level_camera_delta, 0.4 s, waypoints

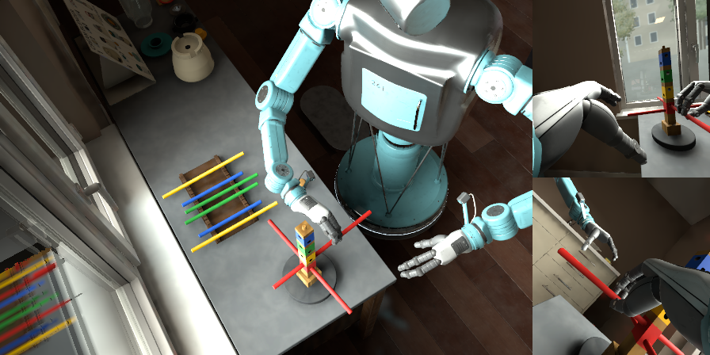R 47 1249 522, 42 71 -57, 45 -71 -55, 7, tips 15 35 124, 24 57 125, 6 57 125. L 233 1199 442, -76 65 5, 48 49 73, 96, tips 15 12 123, 21 -106 124, 4 -106 125. Base. Camera 2094, -9 86 50, 99 11 0

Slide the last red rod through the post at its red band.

R457500467500501500493t501513496i499493498m500494497 L500500500t500500500i500500500m500500500
